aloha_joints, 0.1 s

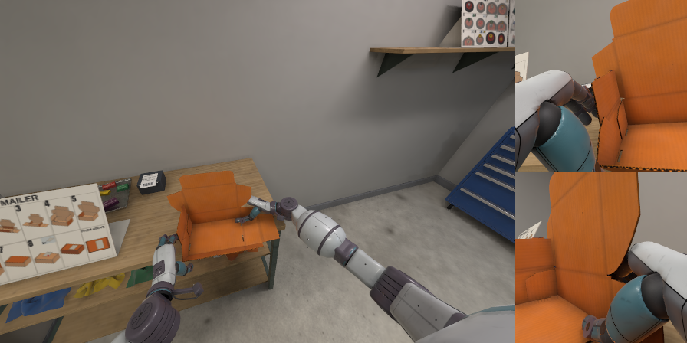R joints 36 31 -33 80 121 -43 -50, 694 -66 862, -3 81 -58, 74 41 54, 27, tips 32 40 151, 30 88 155, 6 86 155. L joints 9 41 -37 132 -33 -63 90, 538 158 912, 59 -18 -79, -78 -36 -50, 91, tips 21 -3 153, 30 -114 155, 6 -114 154. Torso joints 539. Base. Head -15 37. Camera 149 -23 1532, 77 -21 -60, -26 -97 0
[0.161, 0.720, -0.644, 2.312, -0.579, -1.103, 1.564, 0.76, 0.021, -0.003, 0.153, 0.030, -0.114, 0.155, 0.006, -0.114, 0.154, 0.623, 0.548, -0.572, 1.404, 2.109, -0.750, -0.870, 0.23, 0.032, 0.040, 0.151, 0.030, 0.088, 0.155, 0.006, 0.086, 0.155, 0.539, 0.000, 0.000, 0.000, -0.263, 0.645]

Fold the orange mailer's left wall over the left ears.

[0.211, 0.745, -0.667, 2.270, -0.641, -0.968, 1.542, 0.76, 0.022, -0.003, 0.153, 0.030, -0.114, 0.155, 0.006, -0.114, 0.154, 0.622, 0.541, -0.570, 1.393, 2.107, -0.758, -0.892, 0.31, 0.021, 0.029, 0.153, 0.030, 0.086, 0.154, 0.006, 0.086, 0.155, 0.539, 0.000, 0.000, 0.000, -0.263, 0.645]
